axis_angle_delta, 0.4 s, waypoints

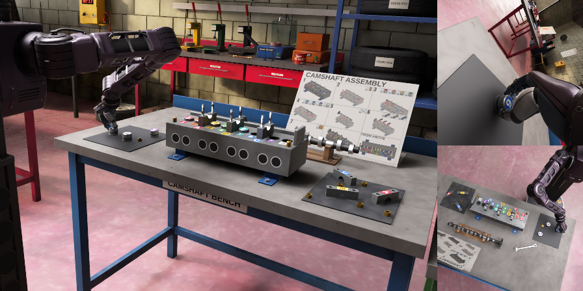R 478 -19 28, 34 -15 -93, 38 92 -1, 25, tips 13 18 104, 20 55 105, 5 56 105, -8 34 48, -18 34 44. Base. Camera -723 -892 445, 89 34 -31, 37 -93 5

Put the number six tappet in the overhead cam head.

position: 0.0 0.0 -0.2; rotation: 0.02 0.01 1.00 16.6; gripper: 1.1; thumb: 0.2 2.5 -0.8; index: -0.2 -1.1 -0.4; middle: -0.1 -1.4 -0.6; ring: 0.0 0.0 0.0; little: 0.0 0.1 0.0
base: 0.0 0.0 0.0
